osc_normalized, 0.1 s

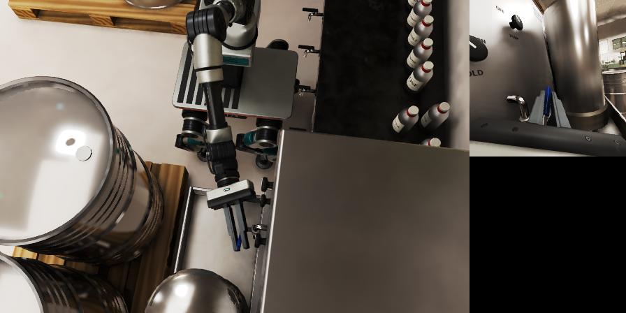R 157 -831 1189, 33 -94 3, -89 -33 -33, 16. Camera 208 -975 2332, -9 32 -94, 99 14 -4

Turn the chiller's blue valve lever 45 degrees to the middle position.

[0.000, 0.000, 0.000, 0.000, 0.000, 0.000, 0.54]
